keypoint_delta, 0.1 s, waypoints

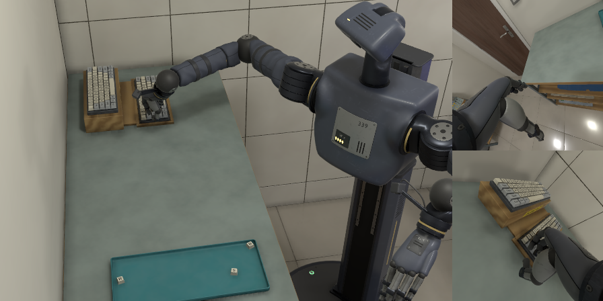R -246 1232 1805, 0 100 1, -54 -1 84, 9, tips 17 29 106, 18 64 107, 6 43 74, -10 40 66, -21 39 59. L 380 1061 922, 0 100 0, 68 0 74, 96, tips 15 12 123, 21 -106 124, 4 -106 125, -13 -107 122, -28 -104 102. Base. Camera 1284, 0 61 80, 100 -1 0

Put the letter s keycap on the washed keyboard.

R521490421503500510493500486t500500500i500500500m500500499r500500499l500500500 L500500500 B500500500
